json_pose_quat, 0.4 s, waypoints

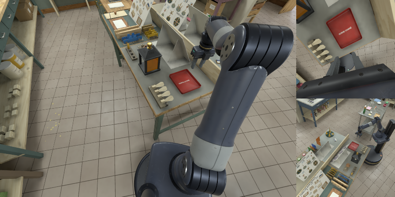R 598 6 1101, 0 1 -100, 42 -91 -1, 40. Base. Camera 8 170 1590, 53 11 -84, 21 -98 0
{"arm": {"position": [0.598, 0.006, 1.101], "rotation": [0.004, -0.976, -0.215, -0.002], "gripper": 0.040}, "base": [0.000, 0.000, 0.000]}

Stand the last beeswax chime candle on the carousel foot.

{"arm": {"rotation": [0.002, -0.977, -0.215, -0.004]}, "base": [-0.012, 0.015, 0.003]}
